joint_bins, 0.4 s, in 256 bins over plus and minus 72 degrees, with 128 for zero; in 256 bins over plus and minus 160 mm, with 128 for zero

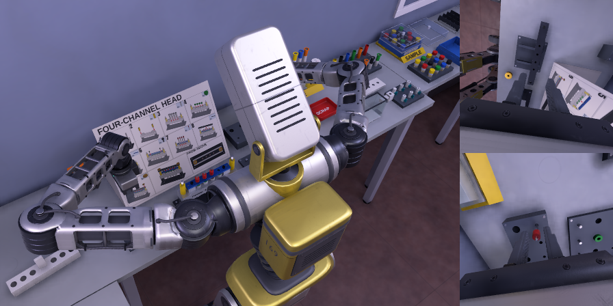R joints 87 51 -111 76 -86 67 -67, 501 -348 80, 0 0 -100, -100 -3 0, 27. L joints 106 67 -113 122 91 -80 -34, 364 272 187, 0 0 -100, 100 3 0, 36. Torso joints 465. Base. Camera -383 428 1216, 54 -37 -76, -53 -84 3

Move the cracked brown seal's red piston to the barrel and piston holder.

137 131 129 135 129 136 131 63 127 128 128 128 127 129 128 84 131 128 128 128
